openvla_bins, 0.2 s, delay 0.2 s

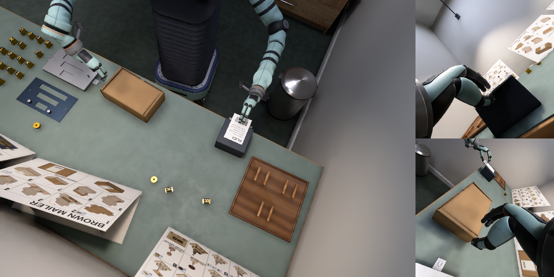R -421 -252 1010, -8 35 93, 81 57 -15, 39, tips 13 14 104, 17 65 105, 3 66 105. L 135 -74 1044, -38 89 25, 16 -20 97, 17, tips 13 -23 104, 17 -52 105, 4 -54 105. Base. Camera 1022, 8 -35 -93

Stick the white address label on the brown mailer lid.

128 128 128 128 128 128 124 128 128 128 128 128 128 128 128 128 129 126 126 128 128 128 16 128 126 128 128 130 128 128 130 128 128 128 128
